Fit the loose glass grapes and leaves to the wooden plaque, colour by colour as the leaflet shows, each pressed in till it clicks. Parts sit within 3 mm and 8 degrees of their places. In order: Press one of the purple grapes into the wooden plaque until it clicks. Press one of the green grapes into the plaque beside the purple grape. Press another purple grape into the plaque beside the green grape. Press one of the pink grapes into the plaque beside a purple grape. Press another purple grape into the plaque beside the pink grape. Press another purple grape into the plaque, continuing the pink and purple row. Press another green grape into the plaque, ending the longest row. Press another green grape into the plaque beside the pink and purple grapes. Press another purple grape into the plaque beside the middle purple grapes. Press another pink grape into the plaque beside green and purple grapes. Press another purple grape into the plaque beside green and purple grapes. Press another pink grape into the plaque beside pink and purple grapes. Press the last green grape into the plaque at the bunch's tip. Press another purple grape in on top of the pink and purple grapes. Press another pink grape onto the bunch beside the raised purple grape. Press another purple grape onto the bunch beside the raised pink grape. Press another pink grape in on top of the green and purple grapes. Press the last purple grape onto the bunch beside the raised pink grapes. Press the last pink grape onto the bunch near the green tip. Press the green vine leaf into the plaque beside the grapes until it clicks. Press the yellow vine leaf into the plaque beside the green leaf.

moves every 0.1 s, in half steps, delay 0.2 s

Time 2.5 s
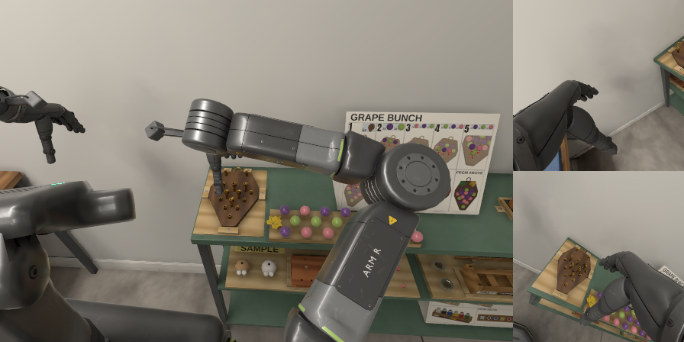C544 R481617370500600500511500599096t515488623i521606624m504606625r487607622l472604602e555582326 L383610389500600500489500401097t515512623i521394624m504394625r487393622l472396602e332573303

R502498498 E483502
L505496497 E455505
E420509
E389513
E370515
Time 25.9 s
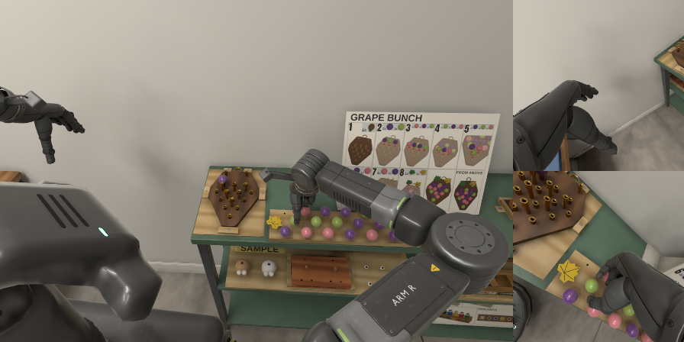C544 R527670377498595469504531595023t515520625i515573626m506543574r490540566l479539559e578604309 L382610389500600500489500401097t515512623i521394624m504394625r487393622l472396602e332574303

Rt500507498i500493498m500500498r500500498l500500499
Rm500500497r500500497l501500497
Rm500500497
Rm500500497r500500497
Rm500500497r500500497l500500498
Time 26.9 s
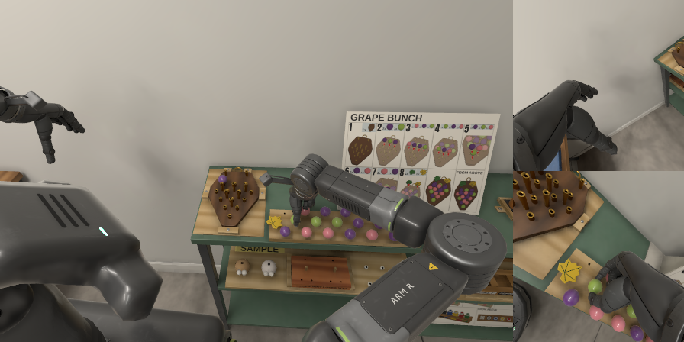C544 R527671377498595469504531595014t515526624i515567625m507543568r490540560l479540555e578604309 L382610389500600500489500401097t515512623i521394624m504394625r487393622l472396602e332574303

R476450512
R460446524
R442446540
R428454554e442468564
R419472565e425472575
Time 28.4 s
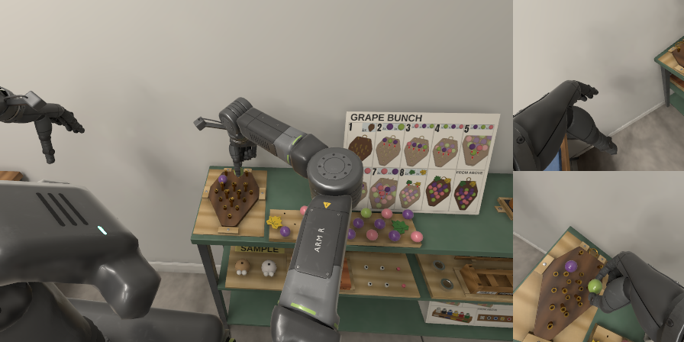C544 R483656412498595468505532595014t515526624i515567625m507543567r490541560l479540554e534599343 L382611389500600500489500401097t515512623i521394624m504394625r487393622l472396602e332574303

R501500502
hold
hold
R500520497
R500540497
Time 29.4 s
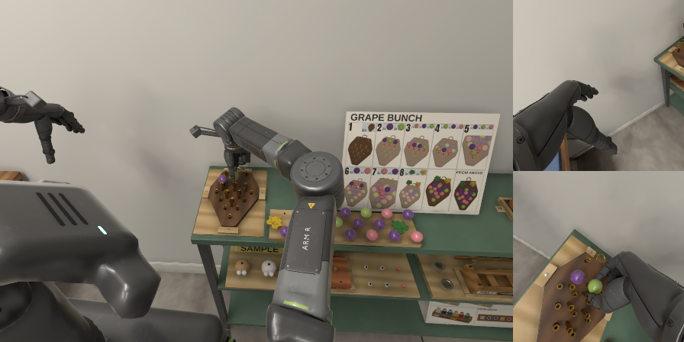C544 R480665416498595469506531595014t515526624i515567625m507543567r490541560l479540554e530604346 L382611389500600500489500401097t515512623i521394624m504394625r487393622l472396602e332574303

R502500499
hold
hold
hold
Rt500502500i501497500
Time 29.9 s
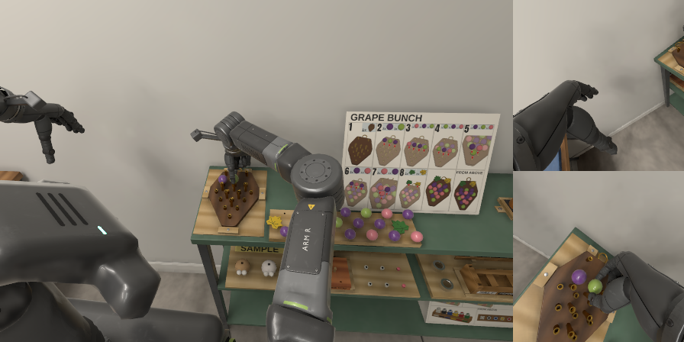C544 R480668416498595469506531595014t515526624i515567625m507543567r490541560l479540554e530605346 L382611389500600500489500401097t515512623i521394624m504394625r487393622l472396602e332574303

Rt500501500i500499500
Rt500499500i500501500
Rt500498500i500502500
hold
hold
hold
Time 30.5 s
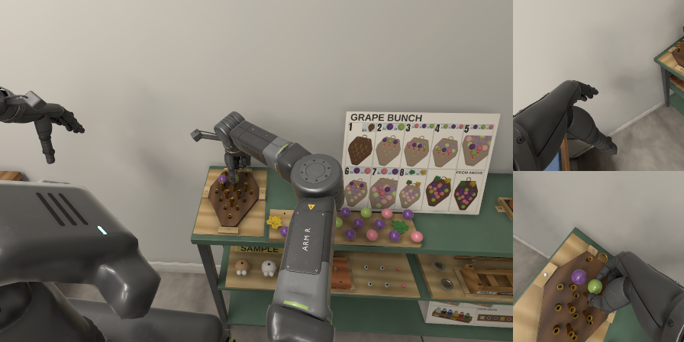C544 R480668416498595469506531595016t515525624i515569625m507543567r490541560l479540554e530605346 L382611389500600500489500401097t515512623i521394624m504394625r487393622l472396602e332574303

hold
R502494499
R501486502503500500500
R503478503507500499500i500501500
R501474502513500499500t500499500m500500504r500500502l500500502
R503478497517500498500t500505500i500494500m500500508r500499506l500499506
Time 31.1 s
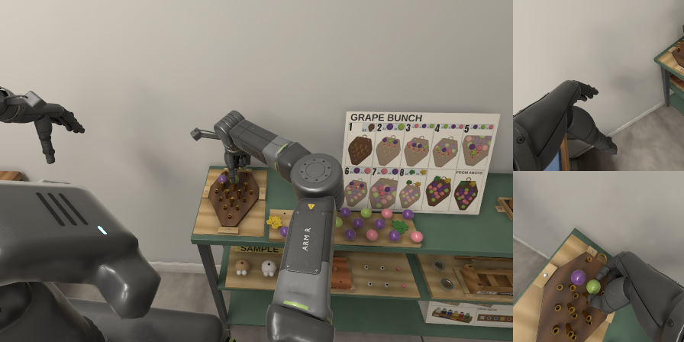C544 R480667416498595470506530595018t515524624i515570625m507543567r490541560l479540554e530605346 L382611389500600500489500401097t515512623i521394624m504394625r487393622l472396602e332574303

R503486492523500499500t500511500i500488500e528476486
R502492490526500499500t500511500
R499498490518498500500t501509498i501490497m500501500r500501500l501500500
R499502493511500501500t500499500i500498500m499500500r500500501l501500500
R502502496t500499500i500499500
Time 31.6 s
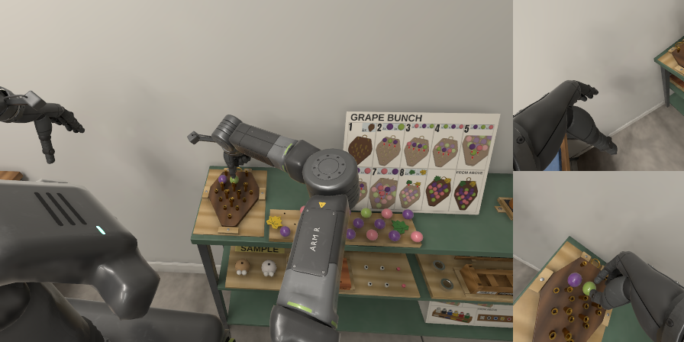C544 R480663416499599486506514599003t515534624i516560626m507543574r490540566l478539560e535600343 L382610389500600500489500401097t515512623i521394624m504394625r487393622l472396602e332573303

R503506497t501513496i502486495m500500498r500500499l500500499
R503512497t500499501i500500501m501500500r500501500l500499500
R500520497t500502499i500498499l500500499
R502528496t501505499i501497499m500500497r500500497l501500497
R502530496t500499501i499505501m499500501r500499500l500500501
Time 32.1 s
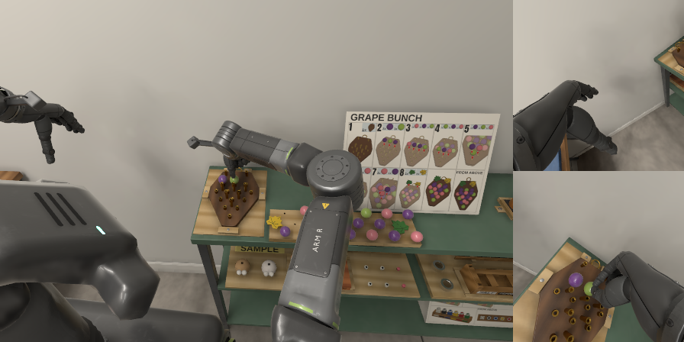C544 R480664416499599490506510599000t515537623i517552624m507543573r490540566l479539559e537600343 L382611389500600500489500401097t515512623i521394624m504394625r487393622l472396602e332573303

R503528495t500498501i499503501l500500501
Rt500504499i500496499m500500501r500500501l500500501
Rt501504499m500500497r500501498l500501498
Rr500500497l501500497
R503522495r500500498l501500498
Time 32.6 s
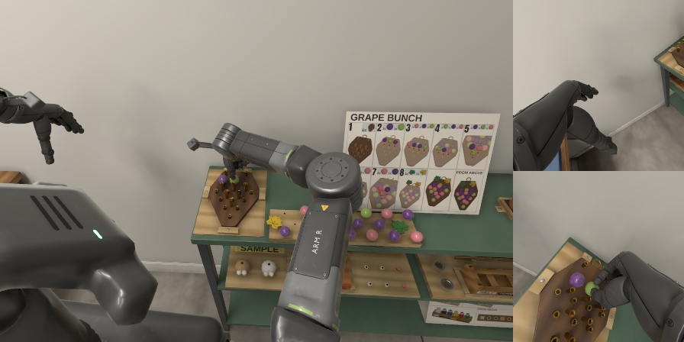C544 R480666416498600491506509599000t514536623i516557625m506544574r490540565l479539559e537601343 L382610389501600500489500401097t515512623i521394624m504394625r487393622l472396602e332573303

R503506495t501502500i500497499l501500500
R505488493t501499501i500502500m500500502r500500502l500500502
R514470488t500490501i499510500
R524458479t500483501i499517500m500500502r500500502l500500502e524472485
R551464455497498500500t500486500m500500501r500500502e552472471
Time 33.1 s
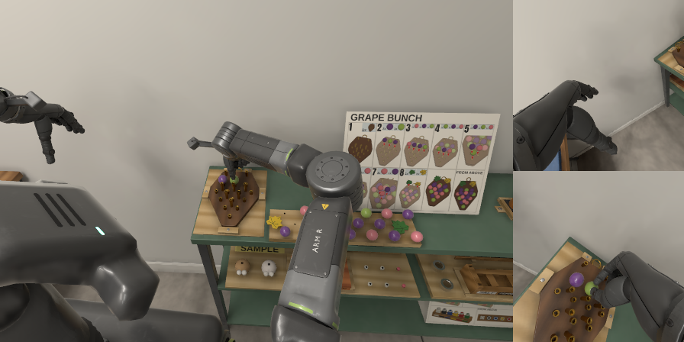C544 R480665416499599489506511599000t515536624i516557625m506544572r490540564l479539558e537601343 L382611390500600500489500401097t515512623i521394624m504394625r487393622l472396602e332573303

R578482435494498500500t500493500i499508500m500500501e580478455
R598494423493500501500i500502500e598488445
R602498422491500502500e594494434
R606498427490500501500
R607496434489500499500
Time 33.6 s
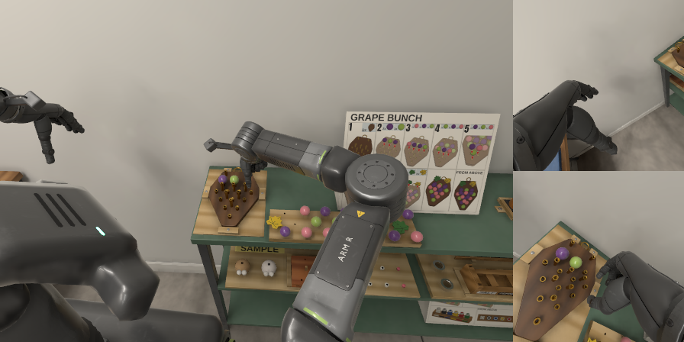C544 R496659403499599486506514599023t515521624i515573625m506544574r490540566l479539559e552596334 L382610389501600500489500401097t515512623i521394624m504394625r487393622l472396602e332573303

R610496444489500499500
R615496453487498501500e566510427
R620496465487498501500e556514433
R622496476489500499500e545514439
R620502483490500501500e536514447
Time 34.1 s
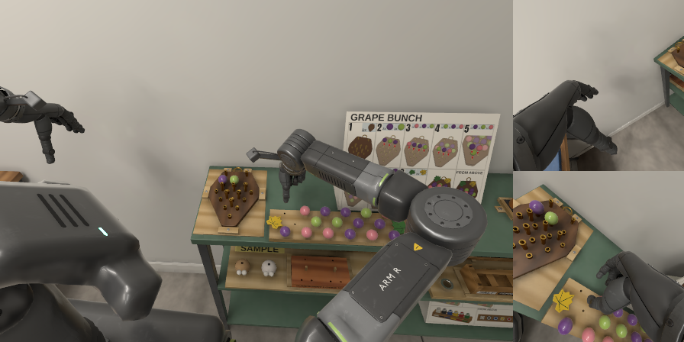C544 R523659389498597478505522597023t515521625i515573625m506544574r490540566l479539559e572597317 L382610389501600500489500401097t515512623i521394624m504394625r487393622l472396602e332574303

R614508488490500501500
R586520492492500499500
R551528495494500500500
R521522497
R507508499499500498500
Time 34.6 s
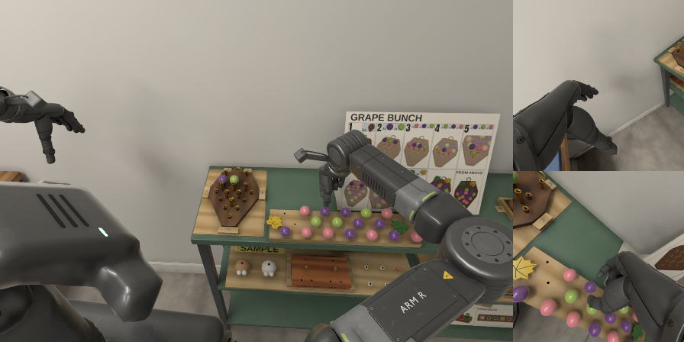C544 R548661385498595470505530595023t515521625i515573625m506544574r490540566l479539559e580601305 L383610389500600500489500401097t515512623i521394624m504394625r487393622l472396602e332574303

hold
hold
hold
R499520498
R497540497
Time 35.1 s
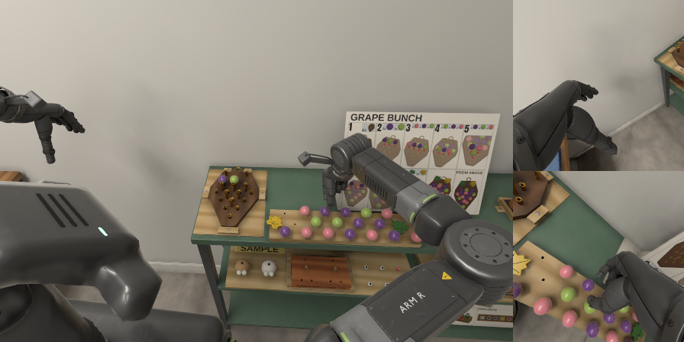C544 R550663385498595469505531595023t515521625i515573625m506544574r490540566l479539559e581602305 L382610389500600500489500401097t515512623i521394624m504394625r487393622l472396602e332574303

R497550497
R499536498t500504500i500498500
R500522500t500509500i500493500
R502508499i500489500
Rt500505500i500490500
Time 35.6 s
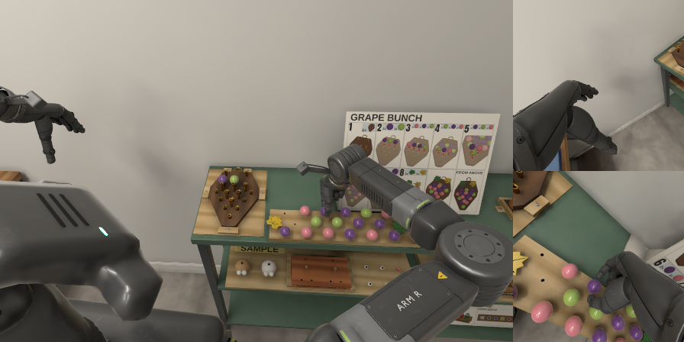C544 R549672385498595469505531595020t515523625i515572625m506544574r490540566l479539559e581605305 L383610389500600500489500401097t515512623i521394624m504394625r487393622l472396602e332574303

Rt500503499i500499499r500500499
Rt501506498i501498498m500500497r500500497l500500498
hold
Rt500509498i500494499m500500497r500500497l501500497
R499492498t500508499i500493499m500500497r500500497
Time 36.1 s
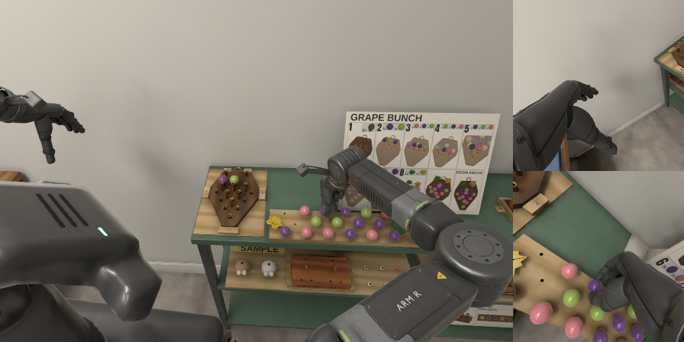C544 R550673385499595469505531595014t515527624i516568625m506544573r490540565l479539558e581606306 L382610389500600500489500401097t515512623i521394624m504394625r487393622l472396602e332574303

R499482498m500500497r500500497l501500498
R497472500m500500497l500501498
R496464498m500500497r500501498
R484456500
R464448502e489474509 Le501500502
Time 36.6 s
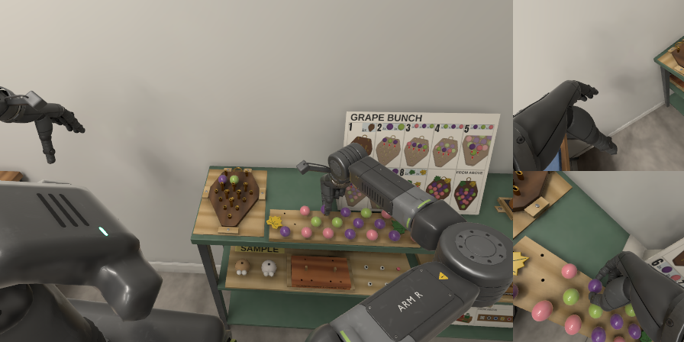C544 R549669385499595469505531595013t515528625i515568625m506544568r490540561l479540555e581605305 L383610389500600500489500401097t515512623i521394624m504394625r487393622l472396602e332574303

R435446504r499501499l500500499e481468521
R407450506e472466535
R389462512e461470550
R381474518e450474562
R380486530e437480573
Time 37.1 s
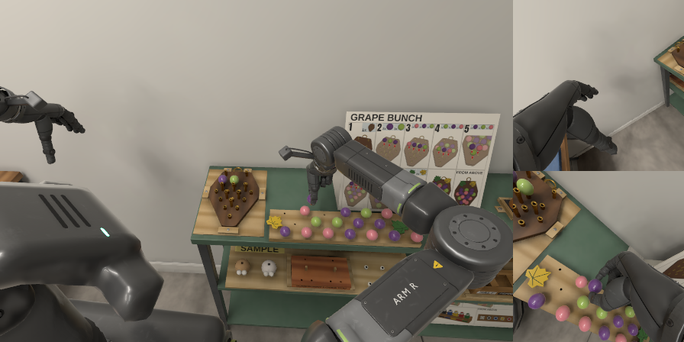C544 R536658386499595469505531595013t515528625i515568625m506544566r490541559l478540554e577599309 L383610389500600500489500401097t515512623i521394624m504394625r487393622l472396602e332574303

R386492543e426484577
R392494559e416488578
R398494572e408496577
R409498579501502502500e403504574
R416498583e396508566
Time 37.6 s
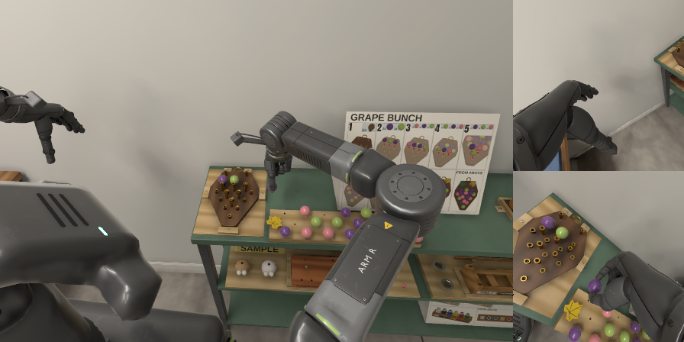C544 R508655397499595469505531595013t515528625i515568625m506544566r490541559l478540554e561594327 L382610389500600500489500401097t515512623i521394624m504394625r487393622l472396602e332574303

R434504573
R452510555
R474514531
R492508512
hold
